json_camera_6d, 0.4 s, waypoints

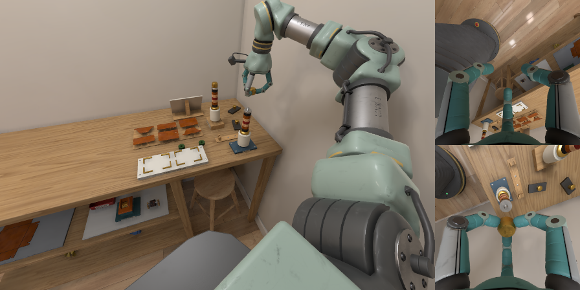R 133 -202 635, -5 67 74, 52 -62 59, 25, tips 0 -22 132, 18 9 132, -17 9 132. L -379 230 125, 0 75 66, -99 10 -12, 55, tips 0 36 146, 31 -18 146, -31 -17 146. Base. Head -39 42. Camera 557, 0 -75 -67
{"right": {"position": [0.133, -0.202, 0.635], "rotation": [-0.853, -0.413, 0.318, 0.520, -0.620, 0.588], "gripper": 0.025, "thumb": [0.000, -0.022, 0.132], "index": [0.018, 0.009, 0.132], "middle": [-0.017, 0.009, 0.132]}, "left": {"position": [-0.379, 0.230, 0.125], "rotation": [0.154, 0.657, -0.738, -0.988, 0.101, -0.117], "gripper": 0.055, "thumb": [0.000, 0.036, 0.146], "index": [0.031, -0.018, 0.146], "middle": [-0.031, -0.017, 0.146]}, "base": [0.000, 0.000, 0.000], "head": [-0.676, 0.729]}

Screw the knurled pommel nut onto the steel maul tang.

{"right": {"position": [0.136, -0.203, 0.641], "rotation": [-0.853, -0.412, 0.319, 0.519, -0.617, 0.592], "gripper": 0.010, "thumb": [0.000, -0.016, 0.129], "index": [0.010, 0.005, 0.127], "middle": [-0.010, 0.005, 0.128]}, "left": {"position": [-0.376, 0.225, 0.129], "rotation": [0.154, 0.654, -0.741, -0.988, 0.099, -0.119], "gripper": 0.055, "thumb": [0.000, 0.036, 0.146], "index": [0.031, -0.018, 0.146], "middle": [-0.031, -0.017, 0.146]}, "base": [0.000, 0.000, -0.001], "head": [-0.675, 0.729]}
